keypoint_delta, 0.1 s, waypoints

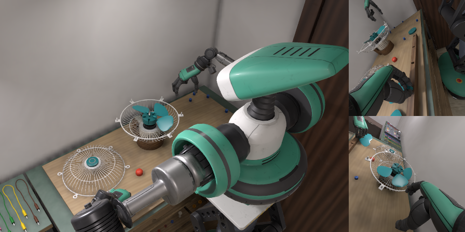R 91 926 1214, -1 100 -1, -99 -1 -17, 78, tips 15 0 124, 23 93 125, 6 93 125, -10 40 65, -22 39 59. L -153 1101 674, 0 100 -1, -37 -1 -93, 1, tips 15 -38 124, 24 -56 125, 6 -53 124, -10 -40 65, -21 -39 59. Base. Camera 1159, 2 67 75, 100 -4 0

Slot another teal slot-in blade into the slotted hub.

R500500500504499500495499500t500500500m500500500r500500499l500500500 L501495500501500506498500498t502484495i498508497m499505498r500500497l500500498 B500500500
